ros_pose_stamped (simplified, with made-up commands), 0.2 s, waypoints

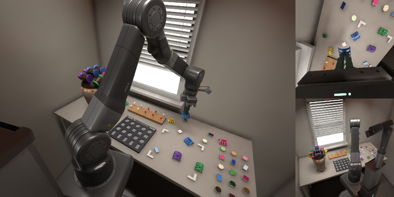R 460 -334 182, 1 -3 -100, -97 -26 -1, 6. Base. Camera -204 -259 672, 81 19 -56, 26 -96 6
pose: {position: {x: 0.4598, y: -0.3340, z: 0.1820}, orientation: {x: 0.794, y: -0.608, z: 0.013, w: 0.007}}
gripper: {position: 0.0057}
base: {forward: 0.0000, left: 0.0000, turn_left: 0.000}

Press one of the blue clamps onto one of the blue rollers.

pose: {position: {x: 0.4463, y: -0.2908, z: 0.2111}, orientation: {x: 0.783, y: -0.621, z: 0.012, w: 0.007}}
gripper: {position: 0.0000}
base: {forward: 0.0000, left: 0.0002, turn_left: 0.000}
